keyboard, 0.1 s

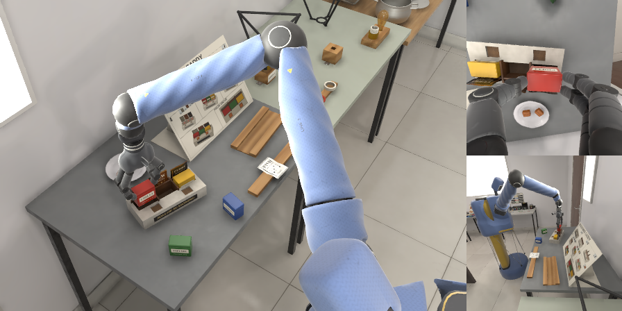R -284 1204 1025, 0 100 0, -79 0 -62, 62, tips 0 -42 176, 15 42 178, -15 42 178. Base. Camera 1333, 0 72 69, 100 0 0

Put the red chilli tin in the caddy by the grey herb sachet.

> f5 w1 x15
